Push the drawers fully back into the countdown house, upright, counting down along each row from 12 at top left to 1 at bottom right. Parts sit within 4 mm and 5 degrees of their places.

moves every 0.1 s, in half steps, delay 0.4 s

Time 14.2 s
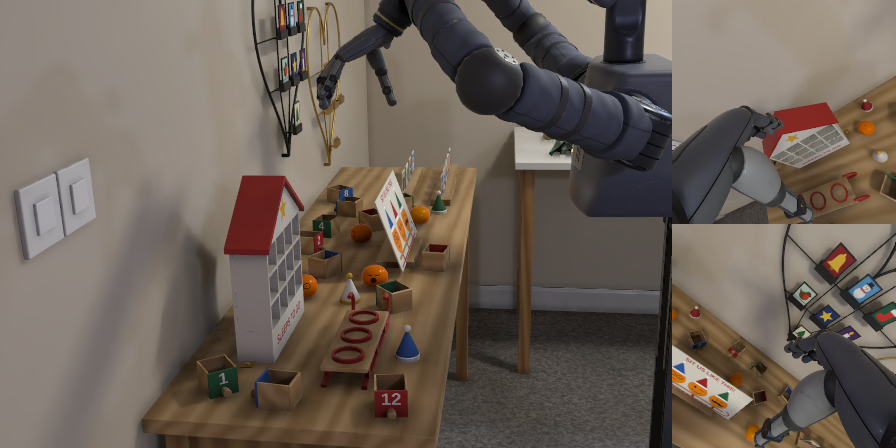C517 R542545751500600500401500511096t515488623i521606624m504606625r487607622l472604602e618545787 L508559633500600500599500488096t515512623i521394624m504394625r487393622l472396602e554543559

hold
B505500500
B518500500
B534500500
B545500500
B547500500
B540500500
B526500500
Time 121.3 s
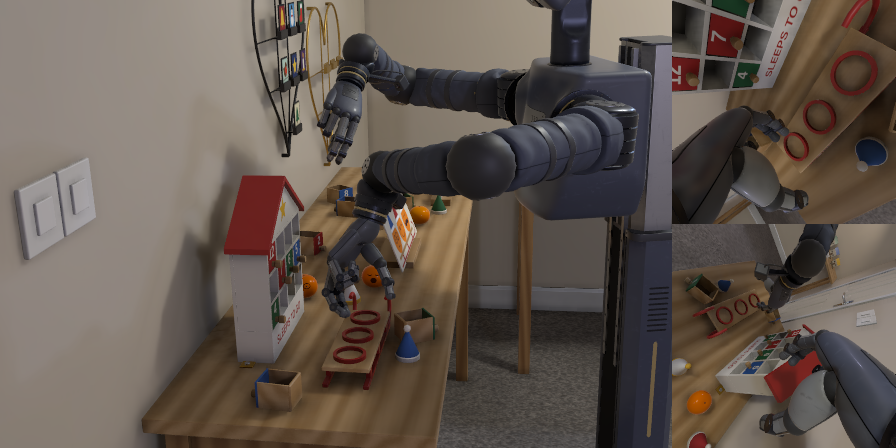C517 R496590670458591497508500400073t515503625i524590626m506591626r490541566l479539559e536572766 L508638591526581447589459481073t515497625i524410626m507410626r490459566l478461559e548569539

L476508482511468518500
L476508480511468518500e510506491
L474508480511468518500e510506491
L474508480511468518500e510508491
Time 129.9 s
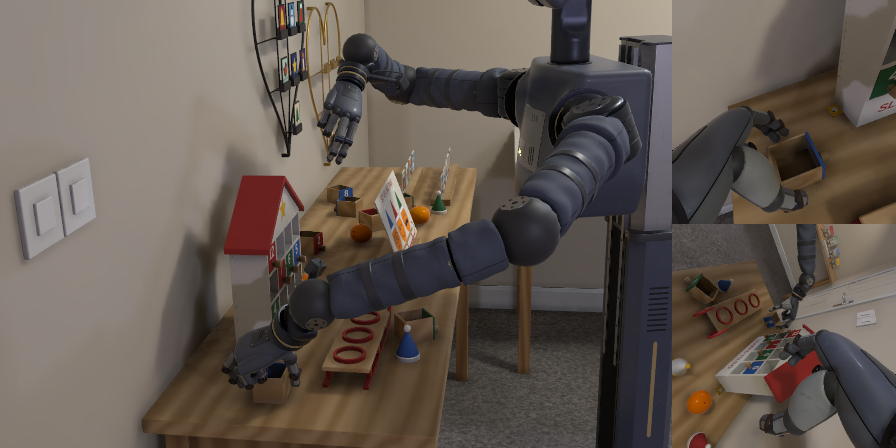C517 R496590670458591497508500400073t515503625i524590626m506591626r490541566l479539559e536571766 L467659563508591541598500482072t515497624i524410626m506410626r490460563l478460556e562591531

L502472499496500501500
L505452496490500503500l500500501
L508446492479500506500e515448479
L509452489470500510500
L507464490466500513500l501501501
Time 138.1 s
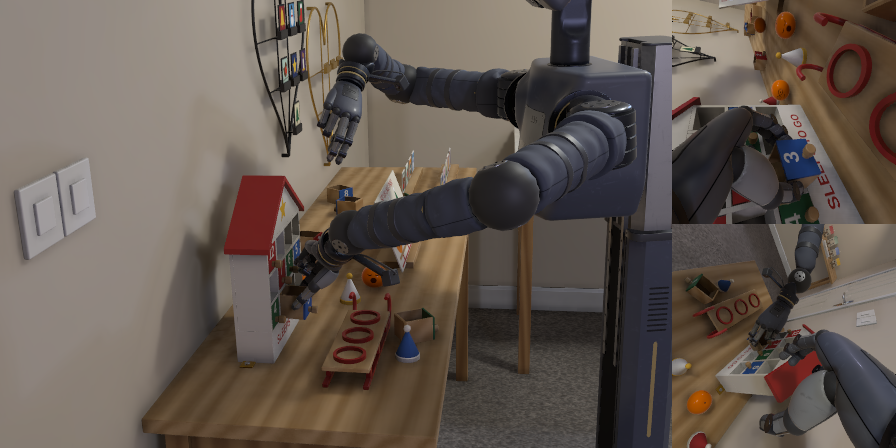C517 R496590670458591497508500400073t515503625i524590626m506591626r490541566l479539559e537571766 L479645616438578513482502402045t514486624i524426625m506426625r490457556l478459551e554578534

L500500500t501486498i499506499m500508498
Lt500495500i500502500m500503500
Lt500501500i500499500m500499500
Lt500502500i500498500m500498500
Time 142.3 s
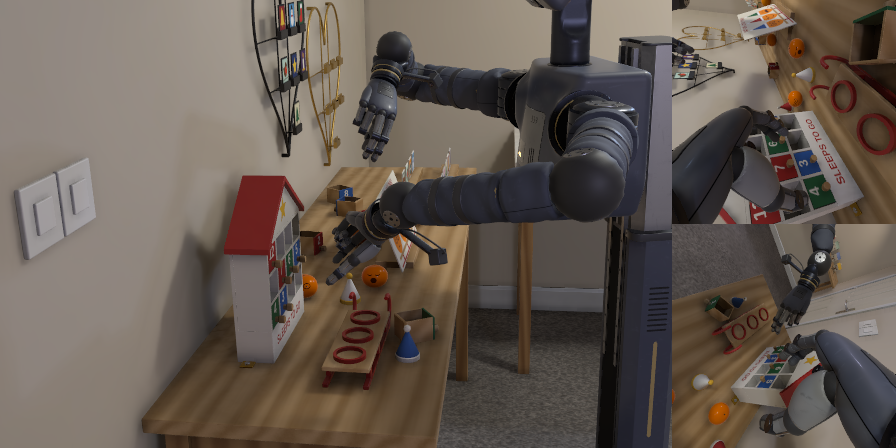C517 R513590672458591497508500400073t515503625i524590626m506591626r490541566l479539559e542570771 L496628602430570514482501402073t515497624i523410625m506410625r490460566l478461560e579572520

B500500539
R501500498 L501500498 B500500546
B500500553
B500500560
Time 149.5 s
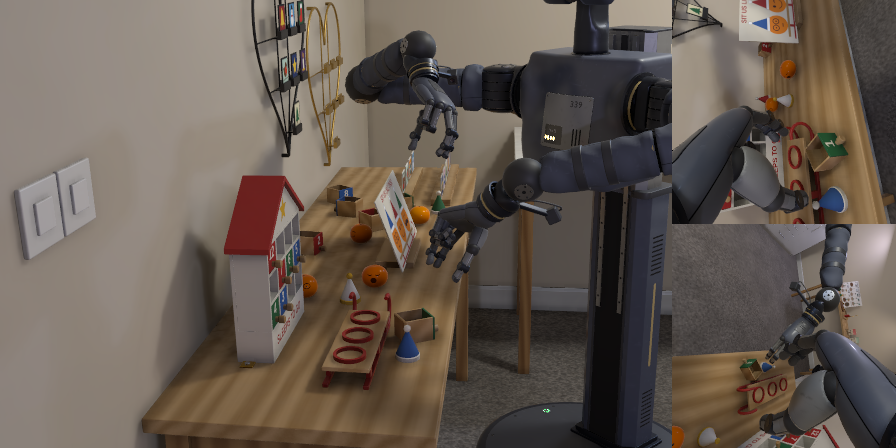C517 R543590673466591475559500419073t515503625i524590626m506591626r490541566l479539559e514571772 L543634614451585482534500406073t515497624i523410625m506410625r490460566l478461560e648570577

L499524502e491514505
L502508499500500500500
L499500498
hold
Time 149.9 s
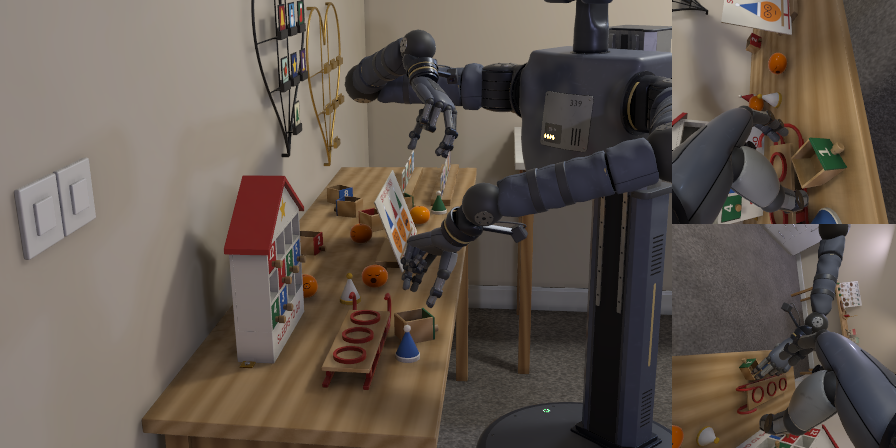C517 R542590673466591475559500419073t515503625i524590626m506591626r490541566l479539559e514570772 L533647618460591486534500406073t515497624i523410625m506410625r490460566l478461560e631577582

hold
hold
L502516499t500495500i500505500m500505500
L500534500
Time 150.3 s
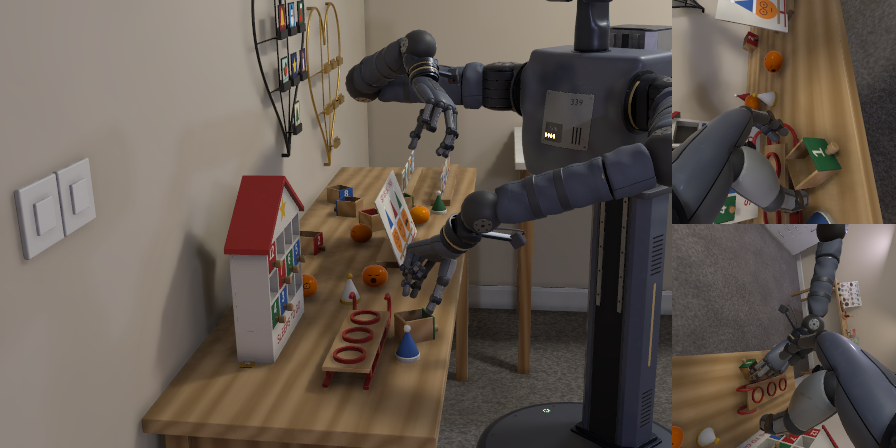C517 R543590673466591475559500419073t515503625i524590626m506591626r490541566l479539559e514570772 L533649618460591486533500406073t515497624i523410625m506410625r490460566l478461560e630579583

L500542500t500495500i500505500m500505500
L500538500t500495500i500505500m500505500
L500528500t500496500i500505500m500505500
L500518500t500496500i500505500m500505500
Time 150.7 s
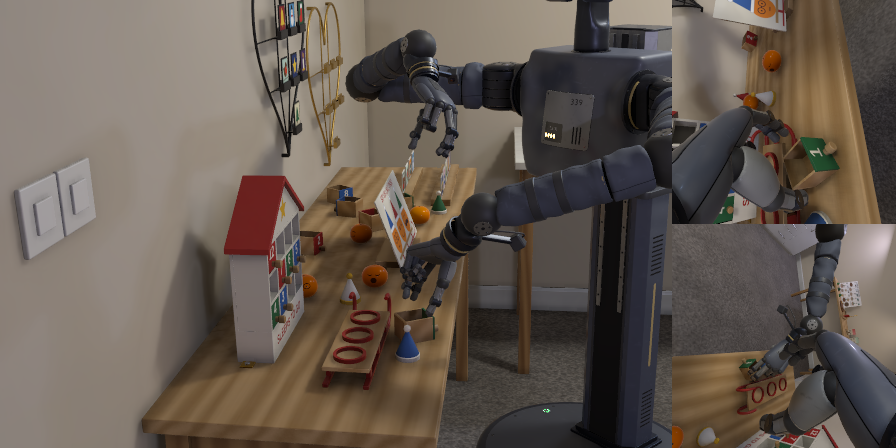C517 R543590673466590475559500419073t515503625i524590626m506591626r490541566l479539559e514570772 L534651618460591486533500406068t515495624i523412625m506412625r490460566l478461560e630579583

Lt500496500i500505500m500505500
L500502500t500496500i500505500m500505500
L500500500t500496500i500505500m500505500
Lt500496500i500505500m500505500
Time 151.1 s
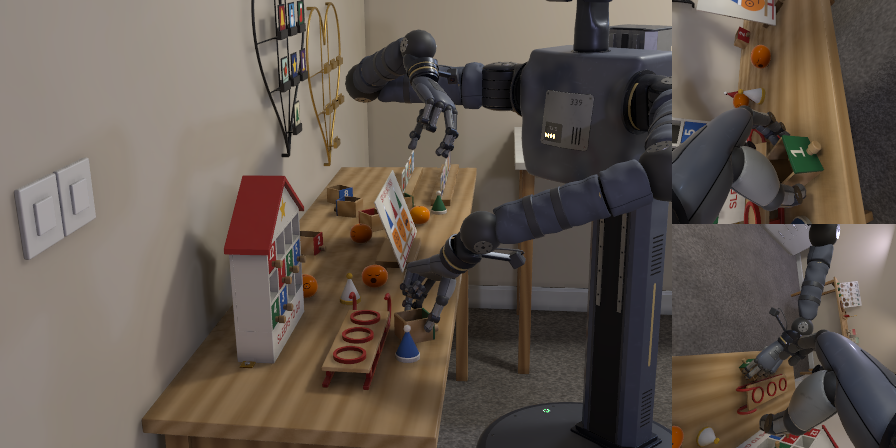C517 R543590672466591475559500419073t515503625i524590626m506591626r490541566l479539559e514570772 L533658618460591486533500406058t515490624i523418625m506417625r490460566l478461560e629585584

Lt500499500i501500500m500501500
Lt500492499i500502499m500503499r500500499l501500499
Lt501485498i500505499m500505498r500500497l501500497
Lt501481497i499508499m500508498
L500496500t501483498r500500497
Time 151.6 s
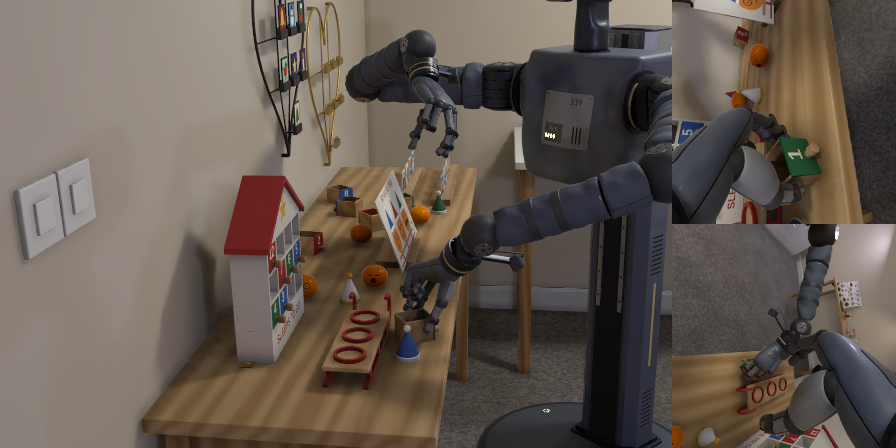C517 R543590673466591475559500419073t515503625i524590626m506591626r490541566l479539559e514570772 L533659618460591486533500406048t515487625i523424626m506424626r490460566l478461560e629586584

L504484505t501482498i499510499m499510498r500500497l501499497e503484497
L506472515t501483497e499470496
L514472544495500495500r500500497
L520478571493500490500t501482497r499500497l500500498
L514484581499500498500
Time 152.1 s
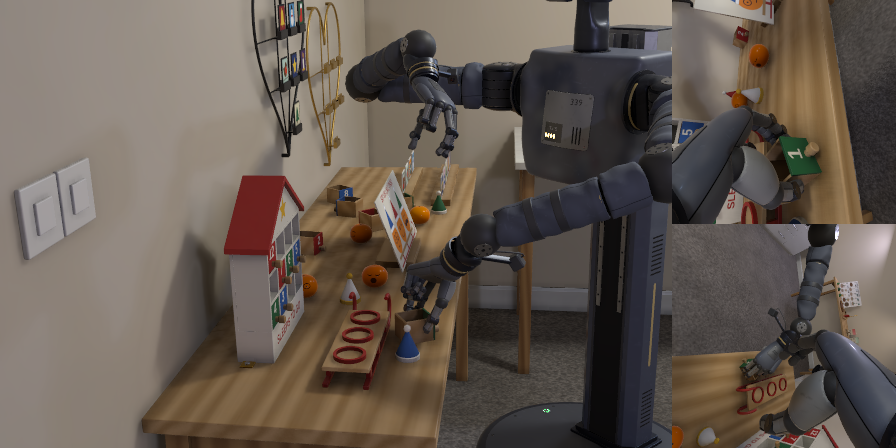C517 R543590673466591475559500419073t515503625i524590626m506591626r490541566l479539559e514570772 L533659618460591486533500406046t515484624i524424625m507424625r491460563l479461557e629585584

L509494576506500507500r500499497l500500498
L505514548e480492510
L501532520503500503500
L498532507r499499499l500499499
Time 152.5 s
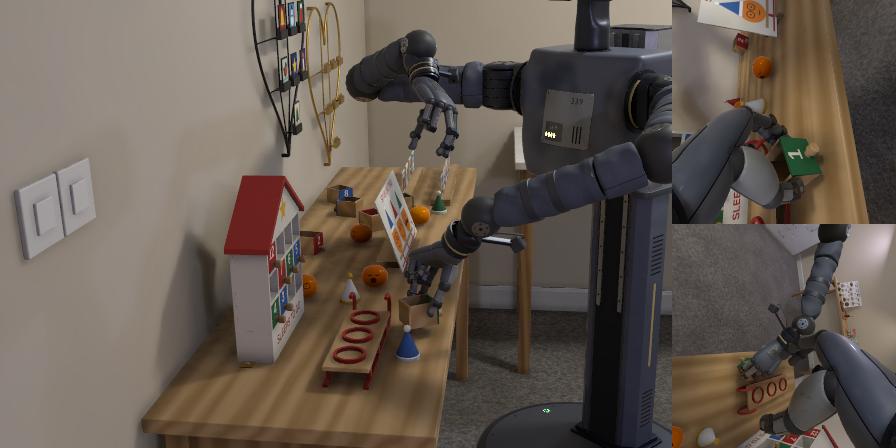C517 R543590672466591475559500419073t515503625i524590626m506591626r490541566l479539559e514570772 L536654627464592483533496406046t515485624i524425625m506425625r491460560l479460554e626576584

L497520505
L499508502
Lr500499499l500499499
hold
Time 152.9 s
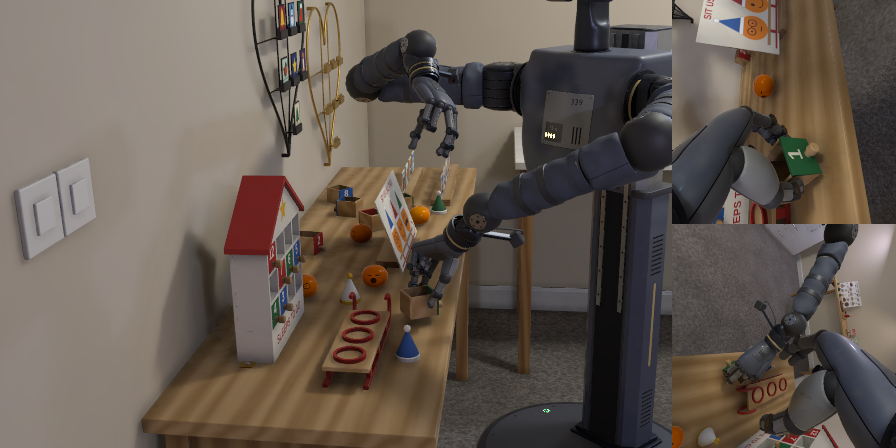C517 R543590673466591475559500419073t515503625i524590626m506591626r490541566l479539559e514570772 L537656638460591485534500406046t515485624i524425625m506425625r491459557l479460552e622574586

hold
R495486518t500496500i500505500m500505500 Lt500491499i500505499m500504499
R486472541 Lt500499500i500501500m500501500r500501501l500501501
R478472570t500496500 Lt500502500i500498500m500498500
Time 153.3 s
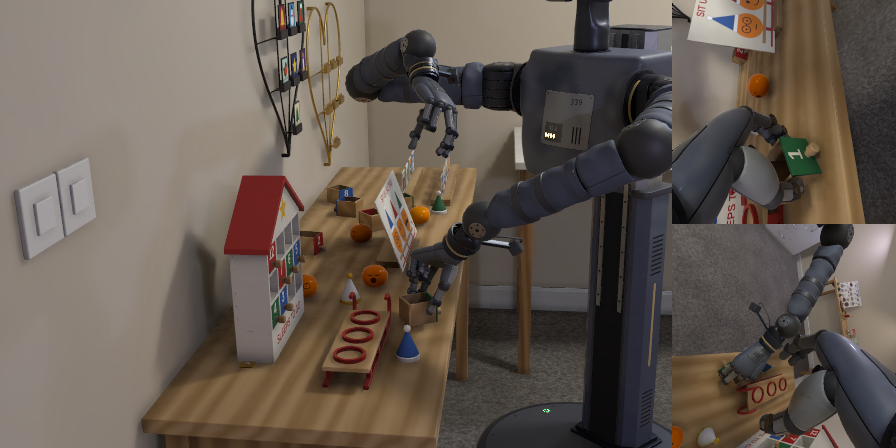C517 R543590673466590475559500419073t515503625i524590626m506591626r490541566l479539559e514570772 L537659639460591486534500406046t515485624i524425625m506425625r490458556l478459551e621576587

R469480592 Lt500502500i500497500m500497500
R465488599503500497500 L500498500t500503500i500496500m500496500
R465494597511502495500 L502492499t500507500i500491500m500492500r500500502l501500502
R464496593521502494500 L503474497t500510500i500488500m500488500r500500504l501502503
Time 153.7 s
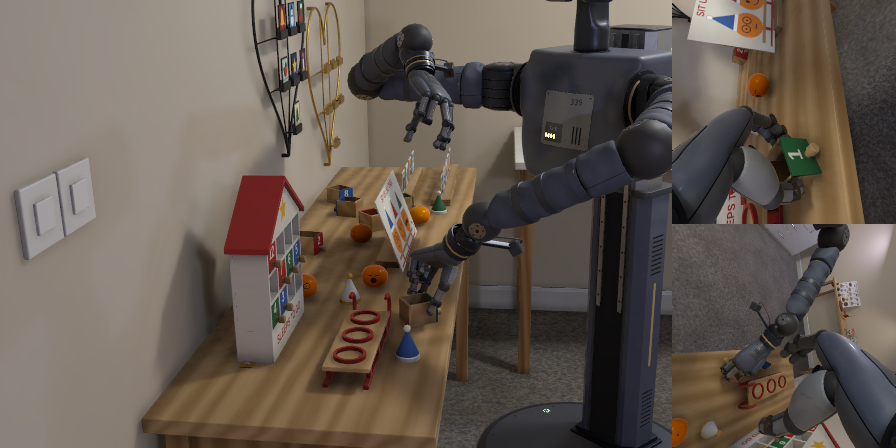C517 R541586678466590475559500420080t515499625i524595626m506595626r490541566l479539559e516569776 L537659639460591486534500406047t515487624i524424625m506424626r490459557l478459551e621576587

R465498591529504494500 L510454493t500507500r500501503l501501505
R466502586534504495500 L529440484r500501506l500501503
R468504586534504497500 L550440472l500500502e558458476
R468506588533504499500 L567464457r500500504l500500502
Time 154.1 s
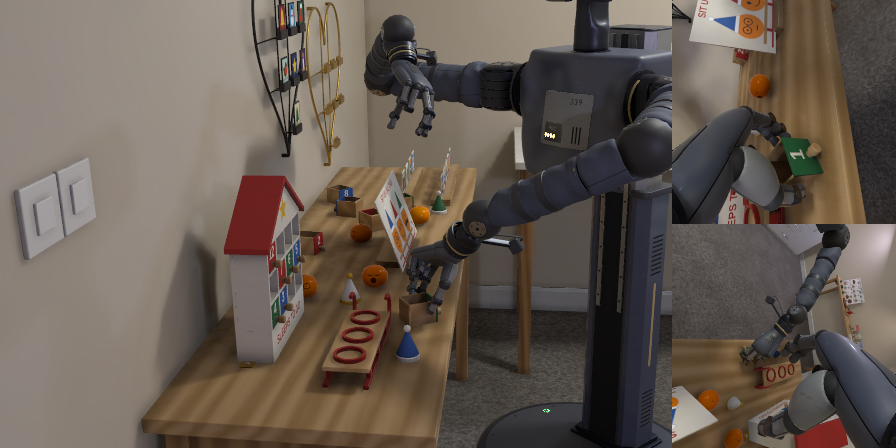C517 R534584697467592478559501419082t515498625i524595626m506596626r490541566l479539559e526570797 L537659639460591486534500406055t515490624i524420626m506420626r490459557l478459552e621576586

R467510590531506500500 L574492446
R467516592524506497500 L568516440r500500501
R468520596517506495500 L557534434499500498500r500500501l500500502e574530482
R469524598507506494500 L541544431e560536492
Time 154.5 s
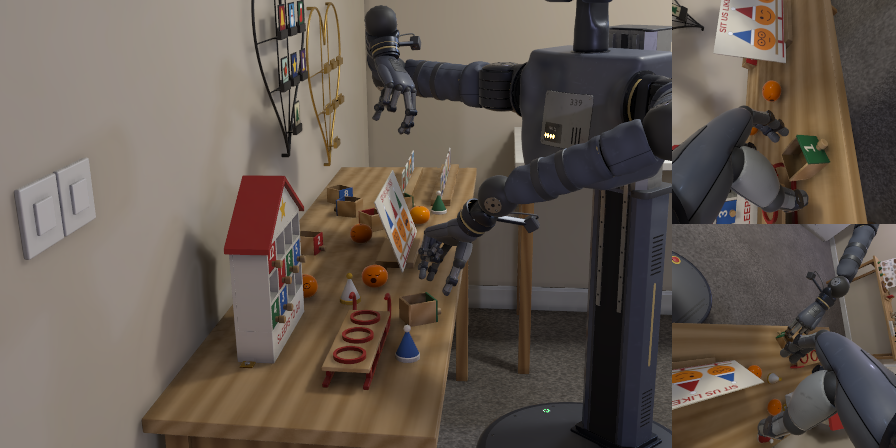C517 R526584720470595502557519420082t515498625i524595626m506596626r490541566l479539559e532570804 L545646634460590486534500406072t515497624i524410626m506410626r490460564l478461557e630568582

R471528599497506490500 L529546424e546538495
R475536598487506485500 L523542419
R478540593481506483500 L523530417l501500500
R481548588480506481500e567498533 L524518431
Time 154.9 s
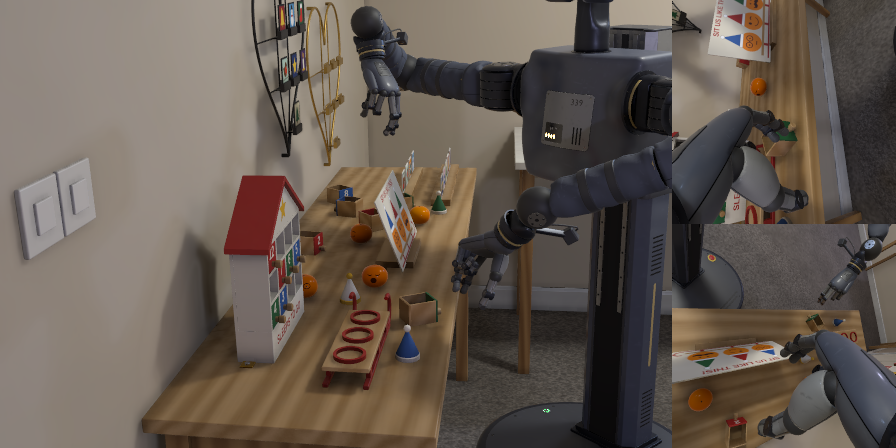C517 R519588741473595517555530422082t515498625i524595626m506596626r490541566l479539559e540570812 L559650620460591486534500406072t515497624i524410626m506410626r490460566l478461559e648572577

R486556585481504478500 L522508452
R489566580488502480500 L512502476
R494574576495502483500
R502580566499502490500
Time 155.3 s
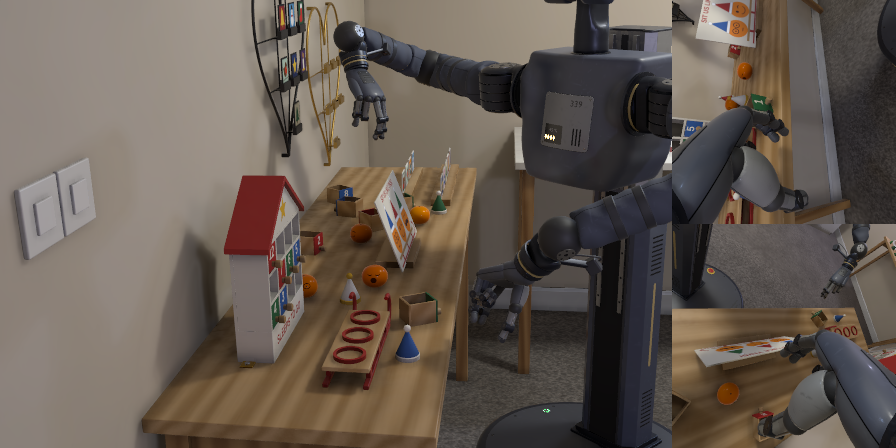C517 R514596762485599508553514417082t515498625i524595626m506596626r490541566l479539559e559569824 L564658603460591486534500406072t515497624i524410626m506410626r490460566l479461559e658580577

R507586556
R511590547
R515594537500500500500
R514598529e507506502
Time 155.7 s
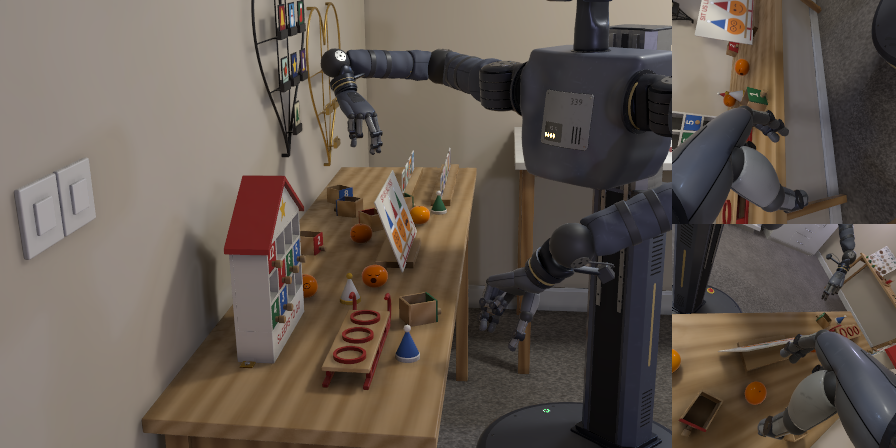C517 R513611779500600499552500415082t515498625i524595626m506596626r490541566l479539559e568569828 L567659598461591486534500406072t515497624i524410626m506410626r490460566l479461559e662581577

R512598522e498512501
R510580512
R505556505
R502528501
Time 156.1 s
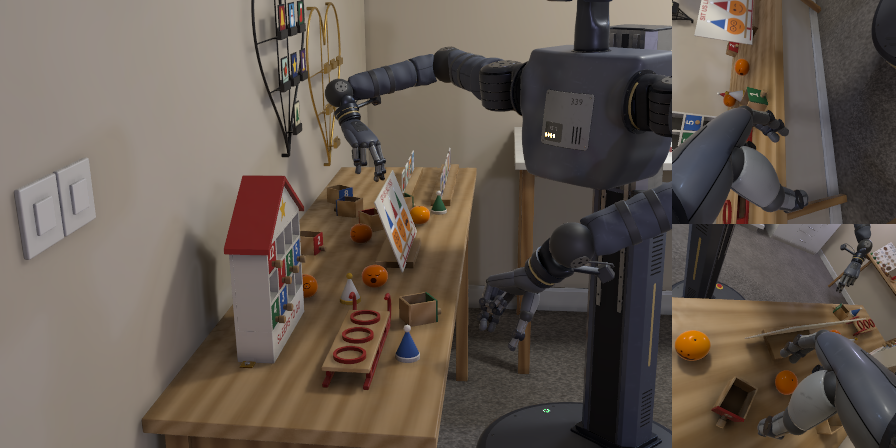C517 R516632788501600499552499415082t515498625i524595626m506596626r490541566l479539559e572568829 L567659598460591485534500406072t515497624i524410626m506410626r490460566l479461559e662581577

hold
hold
hold
hold
